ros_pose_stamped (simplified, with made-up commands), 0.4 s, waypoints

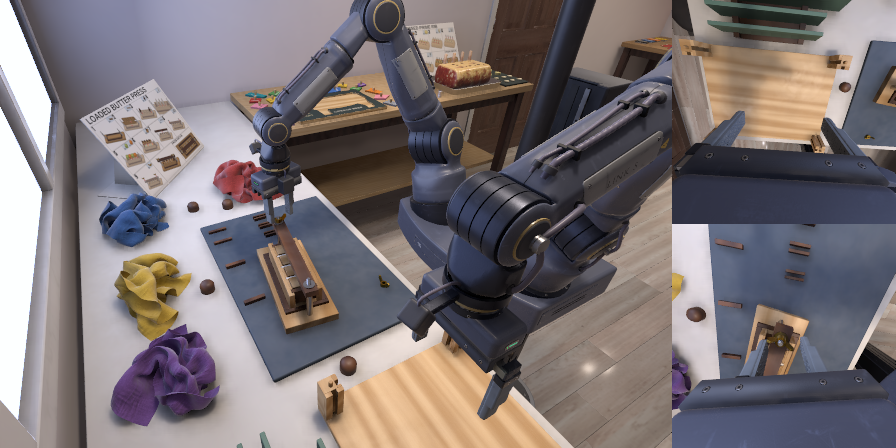R 471 -269 946, -1 0 -100, -96 -27 1, 46. L 471 310 1064, 0 0 -100, 0 -100 0, 110. Base. Camera 743 493 1486, -40 -71 -58, -88 48 2
right_pose: {position: {x: 0.4711, y: -0.2685, z: 0.9457}, orientation: {x: 0.797, y: -0.605, z: -0.004, w: 0.004}}
right_gripper: {position: 0.0458}
left_pose: {position: {x: 0.4714, y: 0.3101, z: 1.0644}, orientation: {x: 1.000, y: 0.000, z: -0.001, w: 0.000}}
left_gripper: {position: 0.1100}
base: {forward: 0.0000, left: 0.0000, turn_left: 0.000}

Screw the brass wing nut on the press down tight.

right_pose: {position: {x: 0.4761, y: -0.2695, z: 0.9455}, orientation: {x: 0.796, y: -0.605, z: -0.003, w: 0.003}}
left_pose: {position: {x: 0.4710, y: 0.3096, z: 1.0647}, orientation: {x: 1.000, y: 0.000, z: 0.000, w: 0.000}}
base: {forward: -0.0001, left: 0.0000, turn_left: 0.000}
